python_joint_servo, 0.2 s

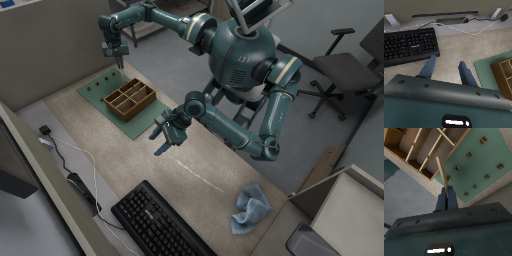R joints 60 87 -46 108 -87 104 -35, 363 -453 148, 0 1 -100, 83 -56 0, 3. L joints 76 19 -53 94 -127 90 33, 579 28 219, 56 -29 -77, -46 -89 0, 55. Torso joints 261. Base. Camera 767 301 812, -46 -32 -83, -65 76 6
right.servo_j([1.054, 1.520, -0.810, 1.883, -1.513, 1.810, -0.611])
right.gripper.move(0.003)
left.servo_j([1.320, 0.339, -0.928, 1.645, -2.215, 1.563, 0.567])
left.gripper.move(0.055)
torso.move(0.261)
base.move(0.000, 0.000, 0.000)

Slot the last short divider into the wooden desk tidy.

right.servo_j([1.229, 1.482, -0.983, 1.937, -1.504, 1.810, -0.673])
right.gripper.move(0.000)
left.servo_j([1.319, 0.339, -0.927, 1.645, -2.216, 1.564, 0.567])
